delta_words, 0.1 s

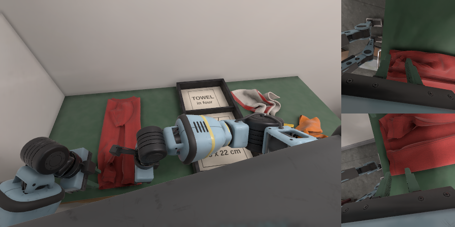R -111 549 167, -31 95 -5, -12 1 99, 33. L -252 548 150, 17 99 2, -13 0 99, 35. Base. Head -15 52. Camera 1399, 0 79 61, 100 0 0

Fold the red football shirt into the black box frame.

R down 6 open 3 L right 1 down 5 away 1
